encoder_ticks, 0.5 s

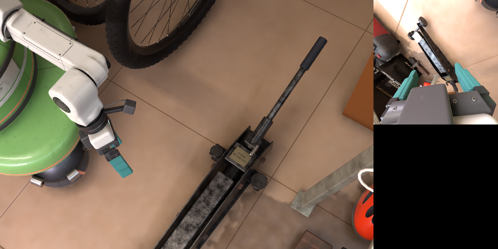R joints 14 -45 40 128 22 -66 122, 319 -331 348, 24 -34 -91, -18 90 -39, 94. Torso joints 58. Camera 460 -802 1527, 2 40 -92, 98 -19 -6
2212,1539,2506,3502,2302,1293,3442,94,58

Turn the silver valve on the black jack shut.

2001,1507,2516,3342,2178,1533,3303,94,58
